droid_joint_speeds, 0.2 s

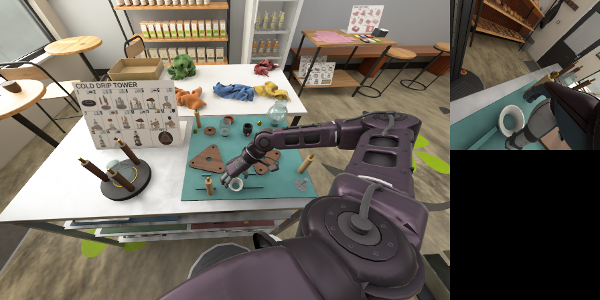R joints 72 77 -100 123 101 -42 -53, 331 -194 879, 0 0 -100, 9 100 0, 72, tips 13 -3 105, 20 81 105, 5 82 105, -9 34 55, -18 33 50. Torso joints 682. Base. Head -28 52. Camera 117 -38 1397, 55 -29 -78, -46 -89 0

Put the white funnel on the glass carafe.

[-0.10, -0.04, -0.04, -0.07, -0.03, 0.10, -0.07, 0.10, 0.000, 0.000, 0.000, 0.000, 0.000, 0.000, 0.000, 0.000, 0.000, 0.000, 0.000, 0.000, 0.000, 0.000, 0.000, 0.000, 0.000, 0.000, 0.00, 0.00, 0.00]
